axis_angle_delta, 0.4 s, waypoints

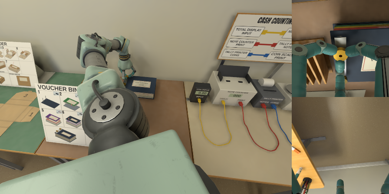R 245 -706 200, 0 0 -100, 90 44 0, 142, tips 0 -101 134, 88 51 134, -88 50 134. L 148 795 66, 0 0 -100, 100 1 0, 19, tips 0 18 132, 17 -5 132, -13 -8 131. Base. Head 72 47. Camera 47 77 642, 21 64 -74, 95 -32 0

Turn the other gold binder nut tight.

right position: 0.0 -0.1 -0.1; rotation: 0.99 -0.10 -0.06 0.1; index: -0.1 -0.1 0.1; middle: -0.1 0.0 0.0
left position: 0.1 -0.1 0.1; rotation: -0.02 0.00 -1.00 5.5; gripper: 0.3; thumb: 0.0 -1.3 -1.0; index: -1.8 1.0 -1.4; middle: 1.5 0.8 -1.1
base: 0.0 0.0 -0.1
head: -0.2 0.0
